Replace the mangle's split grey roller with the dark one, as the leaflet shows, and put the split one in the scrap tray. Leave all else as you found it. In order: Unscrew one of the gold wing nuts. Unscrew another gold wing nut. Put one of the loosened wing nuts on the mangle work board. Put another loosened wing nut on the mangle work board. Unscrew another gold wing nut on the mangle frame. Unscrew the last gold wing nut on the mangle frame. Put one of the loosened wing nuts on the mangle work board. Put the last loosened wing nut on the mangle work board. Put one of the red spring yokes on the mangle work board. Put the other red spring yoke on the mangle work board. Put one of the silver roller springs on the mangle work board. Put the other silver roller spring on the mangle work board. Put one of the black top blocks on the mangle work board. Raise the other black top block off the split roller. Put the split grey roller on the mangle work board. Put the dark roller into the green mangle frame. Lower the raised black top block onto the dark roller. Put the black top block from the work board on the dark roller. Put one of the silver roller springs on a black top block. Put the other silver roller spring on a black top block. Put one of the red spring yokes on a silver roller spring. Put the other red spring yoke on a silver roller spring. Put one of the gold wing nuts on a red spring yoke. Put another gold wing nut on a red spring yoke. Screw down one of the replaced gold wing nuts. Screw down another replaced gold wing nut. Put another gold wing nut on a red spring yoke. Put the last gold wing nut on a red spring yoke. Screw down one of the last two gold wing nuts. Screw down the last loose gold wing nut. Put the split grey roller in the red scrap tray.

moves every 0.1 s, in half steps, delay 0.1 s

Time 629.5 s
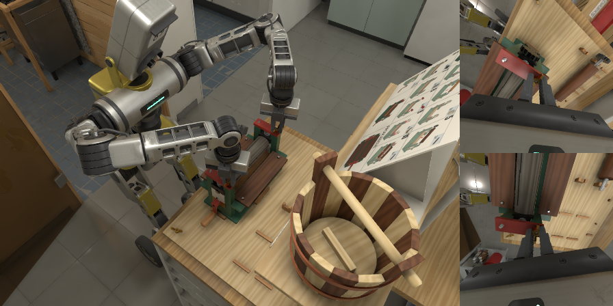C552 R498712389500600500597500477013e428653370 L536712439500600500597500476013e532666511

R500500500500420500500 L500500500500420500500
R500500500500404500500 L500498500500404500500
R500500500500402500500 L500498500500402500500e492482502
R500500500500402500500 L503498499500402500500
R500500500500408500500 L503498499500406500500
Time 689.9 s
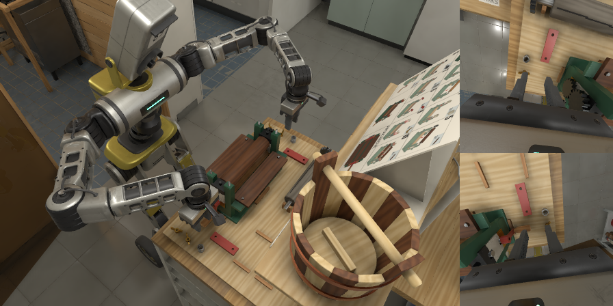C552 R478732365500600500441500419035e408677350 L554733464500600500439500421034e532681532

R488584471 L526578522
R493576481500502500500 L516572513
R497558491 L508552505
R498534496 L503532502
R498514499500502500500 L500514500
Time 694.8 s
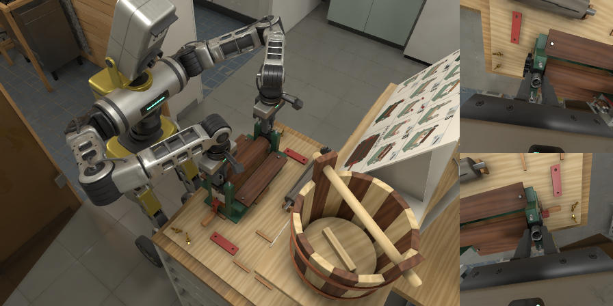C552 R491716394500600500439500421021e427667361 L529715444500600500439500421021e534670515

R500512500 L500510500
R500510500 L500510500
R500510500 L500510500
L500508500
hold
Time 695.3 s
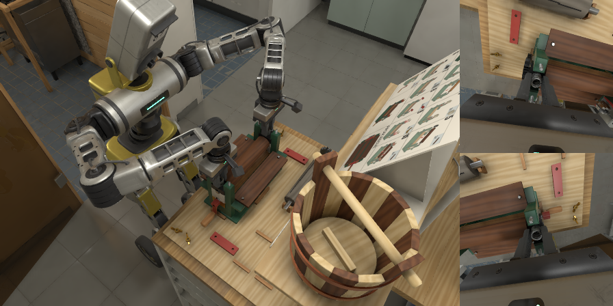C552 R491719394500600500439500421021e428669360 L529719444500600500439500421021e534672515

hold
R500502500500500500514 L500502500500500500514
hold
hold
hold
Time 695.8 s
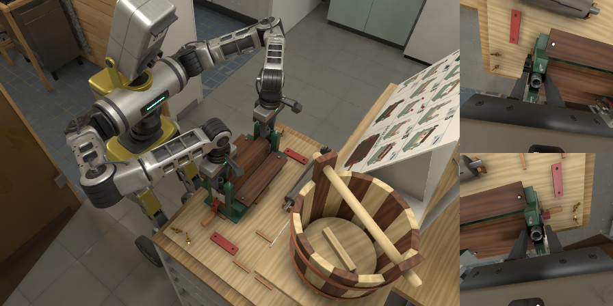C552 R491719394500600500439500421035e428669360 L529719444500600500439500421035e534672515

R500492500 L500492500
R500476500 L500476500
R500454496e495474508 L504454500
R500430488 L511428502
R502438471500498500506 L529436507500500500506
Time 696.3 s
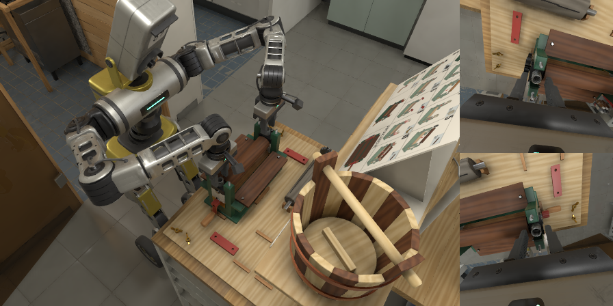C552 R491714394500600500439500421035e427666361 L530714444500600500439500421035e534670515

R503486440 L559486512e498498506
R505538422 L578538515e505518515
R506572425 L574572515
R505586437 L561586513
R503592447 L553592510
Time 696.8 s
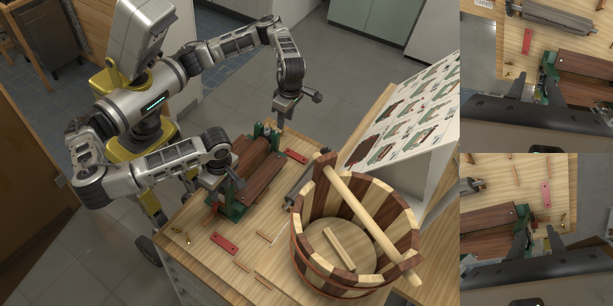C552 R492714379500600500439500420041e423669358 L545714447499600500439500421041e534672517

R503596454 L547596509
R503598459 L540600509
R502598468e497540491 L532600506e507532497
R501596477 L523598505
R501584484 L515582503
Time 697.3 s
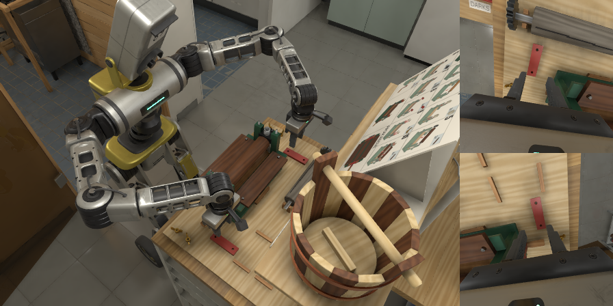C552 R493741366500600500440500420041e422682354 L557741449500600500439500421041e536683518

R501560491 L508560503
R501534498 L502534501
L500514500
R500502500
hold
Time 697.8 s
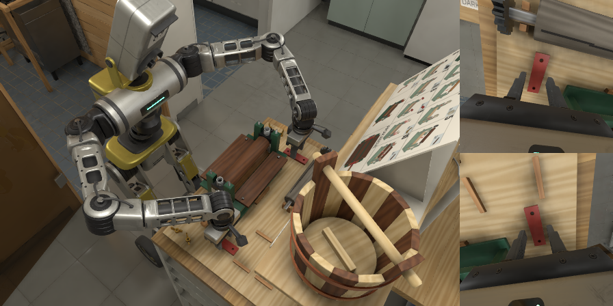C552 R493756364500600500439500420041e423688353 L559756450500600500439500421041e537688518

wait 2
R500510500 L498508499
R500522500 L498520496
R500526500 L499524497500502500500
R500520500 L500520500
R500512500 L500512500
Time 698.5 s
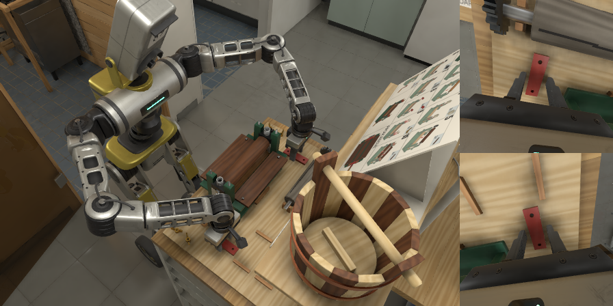C552 R493759364500600500439500420041e423690353 L559759449500600500439500421041e537689517

hold
hold
R502500501500500500460 L499500502500500500460
hold
R500500500 L500500500
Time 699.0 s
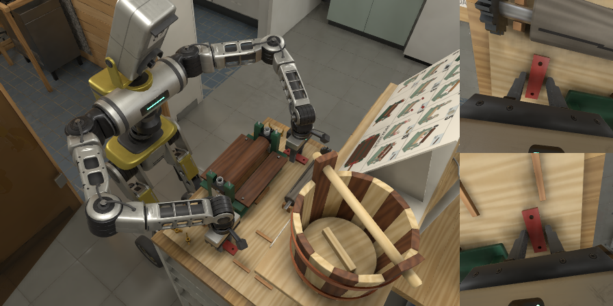C552 R493761364500600500439500420027e423691353 L559760449500600500438500421036e537690517

hold
hold
hold
R500486500 L500486500
R500470500 L500470500
R499444502 L498444499
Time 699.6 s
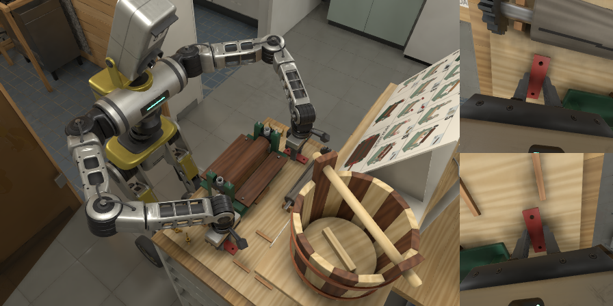C552 R493758364500600500439500420028e423690353 L559758449500600500438500421027e537689517

R500422504 L497422498
R499408509 L492408497e495462504
R500402514 L486402496e495458497
R500400522 L478402493e494460494
R501402527 L472404492
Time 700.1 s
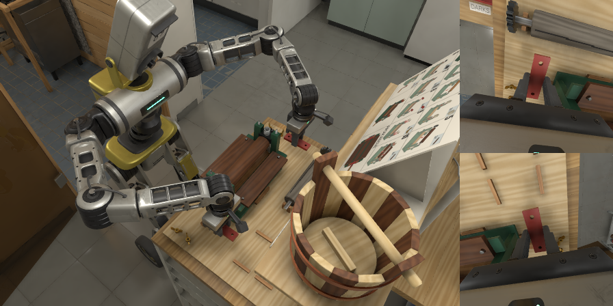C552 R493733367500600500439500420028e422679354 L556733448500600500438500421027e536679518

R502406537 L465406492
R501412546e510452521 L458410487
R502418556e513450525 L449416484
R502426563 L438426481
R505446570 L432446480
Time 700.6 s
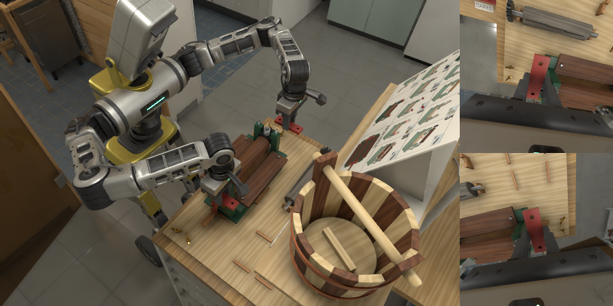C552 R494712379500600500439500420028e424668359 L545711445500600500438500421027e534671516

R503468569 L434468481502498501500
R502494549 L454494487
R502514523 L478514493
R500516507 L492514497
hold
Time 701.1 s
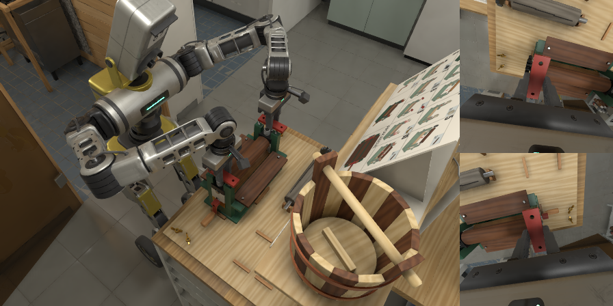C552 R494708392500600500439500420028e429664364 L532707442500600501439500421027e533667512

hold
R500498500
hold
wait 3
R496500502 L496500502
R492500505 L494502506
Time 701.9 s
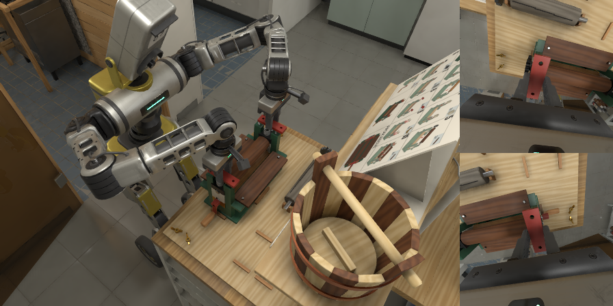C552 R494708392500600500439500420028e429664363 L532708442500600500439500421027e533668512

R491500506 L493502507
R491502506 L490502508e497494512
R491502506 L491502506
R491502506 L494504506500502500500
R494506506 L495506504
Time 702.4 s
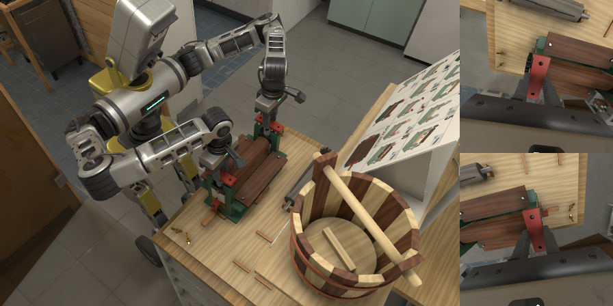C552 R492709394500600500439500421028e427664362 L530709444500600500439500421027e533667514

R498510503 L498508503
R500510500 L499510502
R500510500 L500512500
R500510500 L500510500
R500510500 L500510500
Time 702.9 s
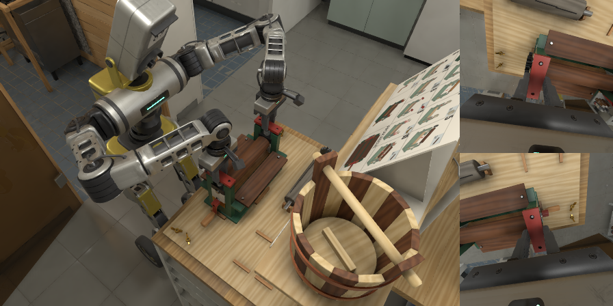C552 R491712394500600500439500420028e427665362 L529711444500600500438500421027e533668515

R500510500 L500510500
R500510500 L500510500
R500508500 L500508500
R500504500 L500504500
L500502500
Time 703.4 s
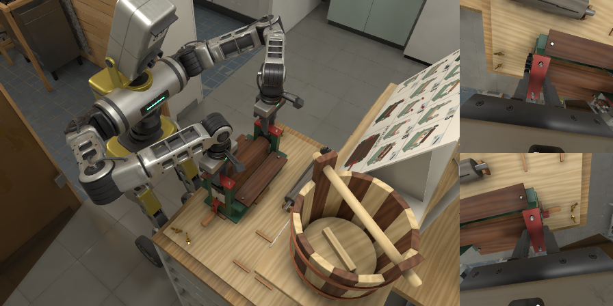C552 R491714394500600500439500420028e428667361 L529714444500600500438500421027e533670515

L500502500500500500500
R500500500
L500500500
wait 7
R500500500500500500514 L500498500500500500514
R500502500 L500500500
hold
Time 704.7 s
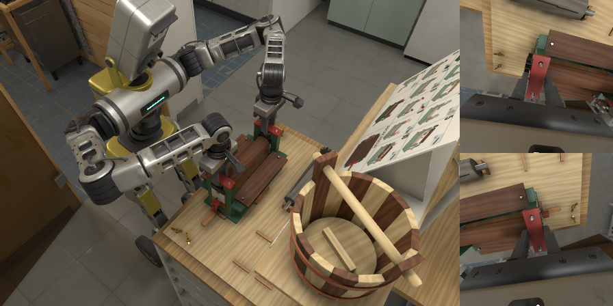C552 R491714394500600500439500420041e428667361 L529714444500600500438500421041e533670515

hold
hold
R500490500 L500490500
R500474500 L500476500
R485464493 L504468517500492500500
R461466482500502500493 L509468544500478500493
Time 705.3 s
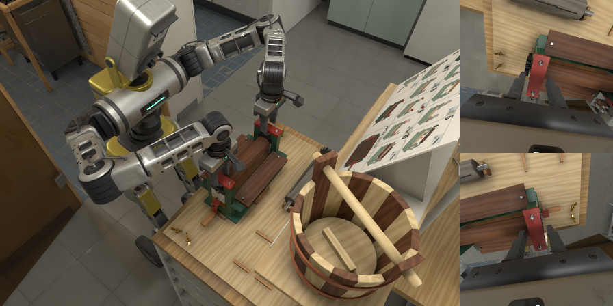C552 R491711394500600500439500420042e426665361 L530711444500600500439500421041e533668516

R442492472 L513492568500456500500
R431530467 L514528581500430500500
R428560463 L519556581500412500500
R431570463500502500500e426534467 L517568577500404500500e479540580
R435576468 L514574574502400501500e476540575
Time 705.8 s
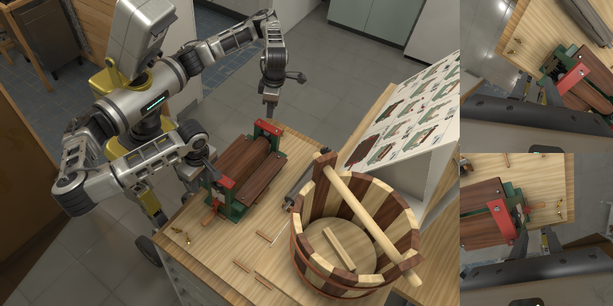C552 R476715386501600500439500421035e412669354 L533714462500600499485499401034e530674533

R440578471502502501500 L513578568500400500500e474546566
R446584472501502503500 L513584561500400500500e473550561
R450588475499502502500 L512588555500400500500e472546551
R456588479 L509590544500404500500e475536539
R466586483500502500500 L507590530500412500500
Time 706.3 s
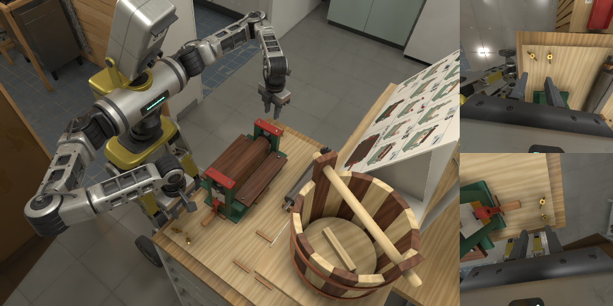C552 R460737378500600500437500422035e394680348 L537737480500600500573500431034e523687551

R479572489 L505574518500432500500
R492552495 L502552508500458500500
R498528499 L499528502501480498500
R500510500 L500510500
L501502498500500500500
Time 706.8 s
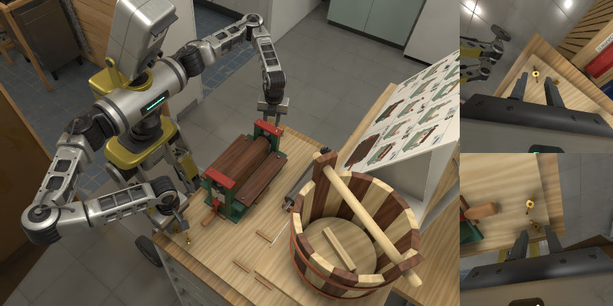C552 R455754376500600500436500423035e389688347 L538754485500600500598500479034e521691554

hold
hold
R500500500 L500500500
R501512498500502500500 L499512502
R504524498 L498524503
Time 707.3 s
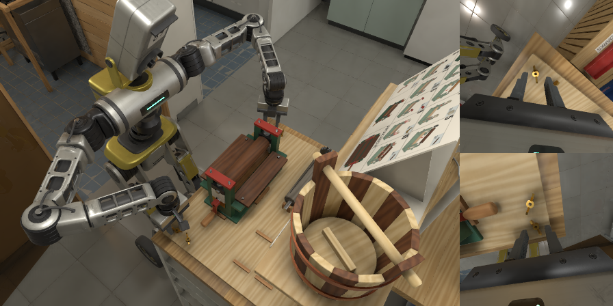C552 R454755376500600500436500423035e389688347 L538755485500600500598500479034e521691554

R503528499 L498528503
R502526501 L499526502
R500514500 L500514500
hold
L500500500
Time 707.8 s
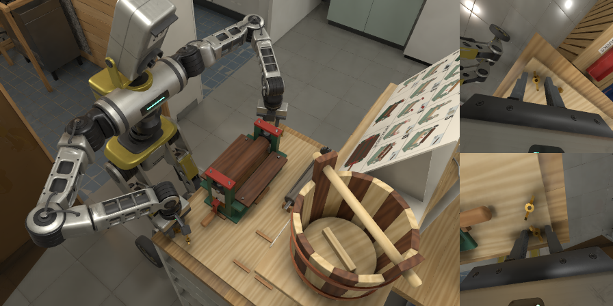C552 R455761376500600500436500423035e391691347 L538761485500600500598500479034e521692554

R500500500500500500466 L500500500500500500466
hold
hold
hold
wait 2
R500490500 L500486500
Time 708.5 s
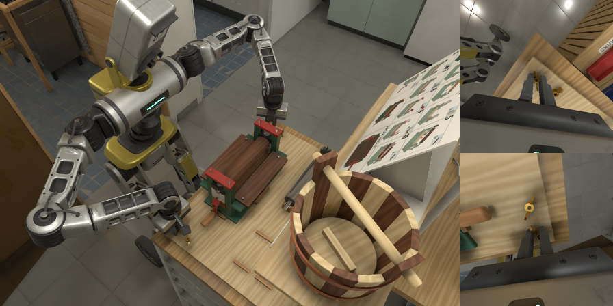C552 R455761376500600500436500423013e390691347 L538761485500600500598500479013e521692554

R500478500500502500500 L500470500500498500500
R502460501500506500500 L498452496500482500500
R507444504500512500500 L495436490500462500500
R512432510500522500500e512466503 L493428481500436500500
R521422516500534500500e521458504 L490424475500414500500
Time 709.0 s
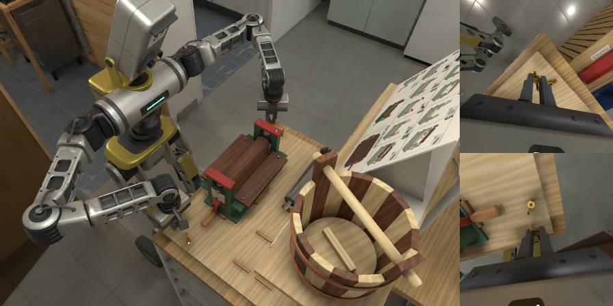C552 R456750376500600500430500428013e390688347 L537748483500600500600500500013e521691554

R526420519500542500500 L486424470502402501500
R528424523500546500500 L484426466502398501500e520462465
R530426527500548500500 L484428461500396500500e518458464
R534426529502548501500 L484430459498396499500e516458465
R538428529502548501500 L481432456500396500500e516456458
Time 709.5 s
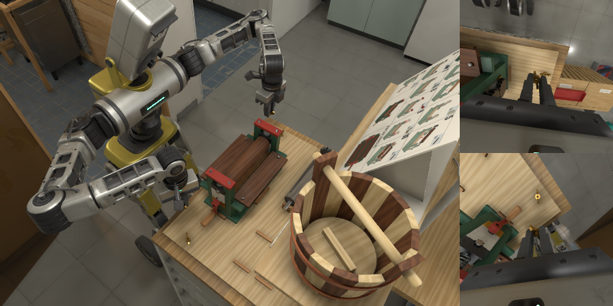C552 R463729383500600500407500463013e398677349 L533727474500600500559500581013e525682546

R540430531500548500500 L480432454500396500500e513452454
R540432531500548500500 L478434453500396500500e509450453
R542434534500548500500 L478436450499396502500e504446450
R545438537500548500500 L479440448500396500500e500446448
R545442537499546497500 L477444447500398500500e496446447
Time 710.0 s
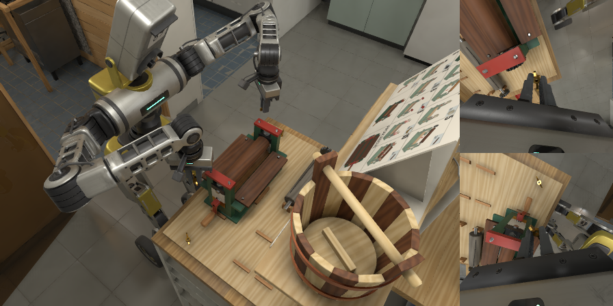C552 R476708393499600500401499513013e414662358 L527707459500600500456500590013e528665530

R544454535499538497500 L477454447500408500500e492450450
R539470532500528500500 L478470453500424500500e491458456
R526494519500516500500 L487494468498450499500
R512510508500508500500 L495512485498476499500
R501512503 L498512496499492502500
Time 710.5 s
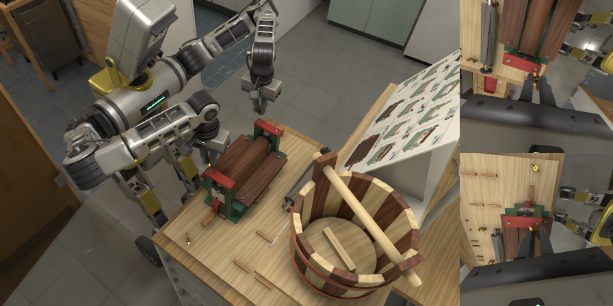C552 R485701399500600500407500536013e422656364 L522701449500600500414500550013e527657521

hold
hold
hold
hold
R500510500 L500512500
R500522500 L500524500
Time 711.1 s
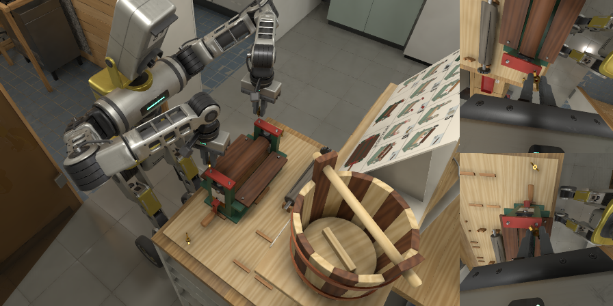C552 R484703400500600500407500536013e422657364 L522703449500600500413500549013e527657521

R501530498 L503532499
R501532498 L503534499
R500526500 L502528501
R500518500 L500518500
R500510500 L500510500
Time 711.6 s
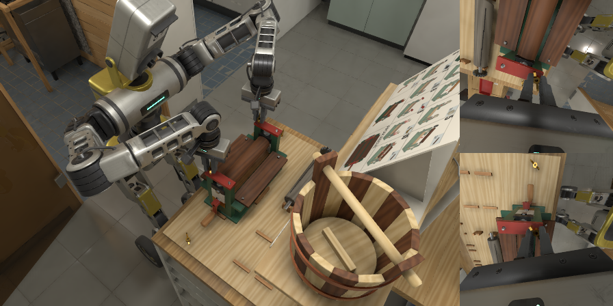C552 R484710399500600500407500536013e423660362 L523711449500600500413500549013e528660521

R500506500
hold
hold
R501502498501542498500e494488506 L500504500500542500500
R501502498501584498500 L500504500500584500500
R501502498500598500500 L500504500500598500500
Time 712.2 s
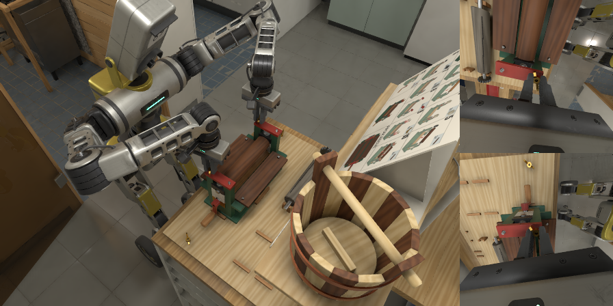C552 R484711400500600500417500555013e422659363 L523711449500600499425500566013e529661521

R501502498500598500500 L500504500500600500500e506510499
R501502498500598500500 L500504500500600500500
R501502498500600500500e494472517 L501504498500600500500
R502502497500600500500 L499504497500600500500
R502502497500598500500 L499504497500600500500
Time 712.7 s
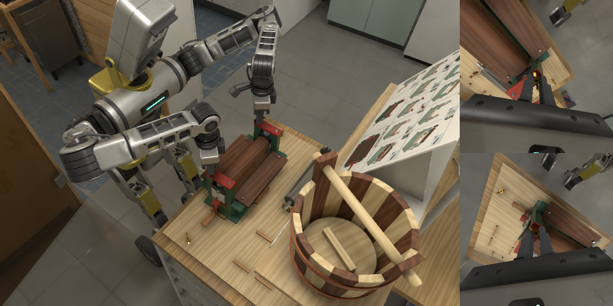C552 R484711400500600500505500600013e420651367 L523711449500600500518500598013e531666520

R502502497500598500500 L499504497500600500500
R502502497500600500500e493470522 L499504497500600500500e504510498
R500502496500600500500 L499504497500600500500
R500502496500598500500 L499504497500600500500
R500502496500598500500 L499504497500602500500
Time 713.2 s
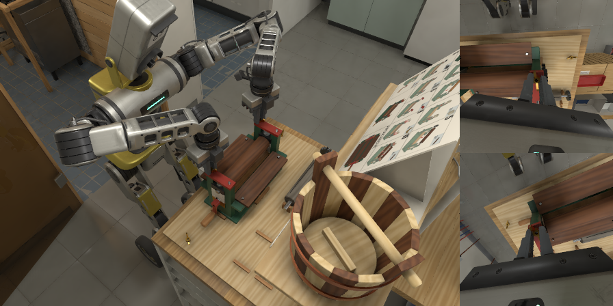C552 R484711400500600500578500562013e419646371 L523711449500600500586500551013e532668519

R500502496500600500500 L499504497500602500500e505512496
R499502497499600502500 L499504497502600501500
R499502497499598502500 L498504496502600501500
R499502497499598502500e497468538 L498504496500600500500e504510498
R499502497499594502500 L498504496499596502500
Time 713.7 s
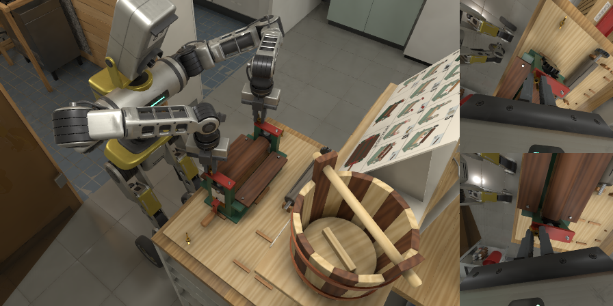C552 R484711400500600501596500473013e418639378 L523711449500600500592500461013e534672518

R499502497500568500500 L498504496499570502500
R499502497500538500500 L498504496500540500500
R499502497499516502500 L498504496500518500500
hold
hold
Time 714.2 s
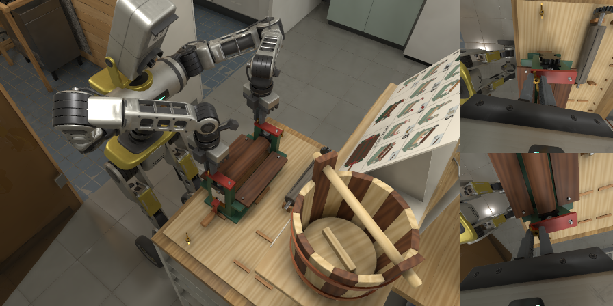C552 R484711400500600500575500434013e417634384 L523711449500600500566500425013e534673518

L501500498500500500500
hold
hold
hold
R498502496500498500511 L499500497500500500511
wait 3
